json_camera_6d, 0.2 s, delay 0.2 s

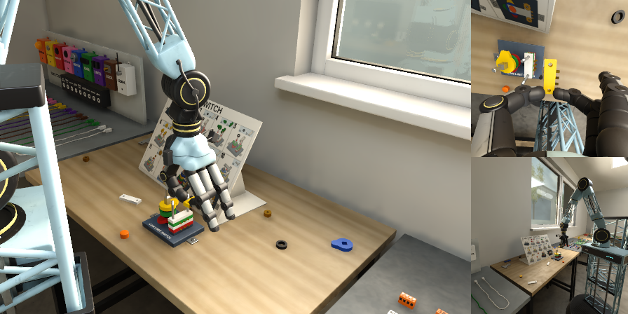R -109 106 953, -3 90 43, 78 29 -56, 13, tips 0 -20 158, 30 99 175, 0 16 160, -30 104 172. Camera 636, 3 -90 -43
{"arm": {"position": [-0.109, 0.106, 0.953], "rotation": [0.625, -0.319, 0.713, 0.780, 0.287, -0.556], "gripper": 0.013, "thumb": [0.000, -0.020, 0.158], "index": [0.030, 0.099, 0.175], "middle": [0.000, 0.016, 0.160], "ring": [-0.030, 0.104, 0.172]}}

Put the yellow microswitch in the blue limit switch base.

{"arm": {"position": [-0.151, 0.087, 0.982], "rotation": [0.685, -0.293, 0.667, 0.728, 0.316, -0.608], "gripper": 0.000, "thumb": [0.000, -0.017, 0.156], "index": [0.030, 0.100, 0.174], "middle": [0.000, 0.011, 0.158], "ring": [-0.030, 0.105, 0.172]}}
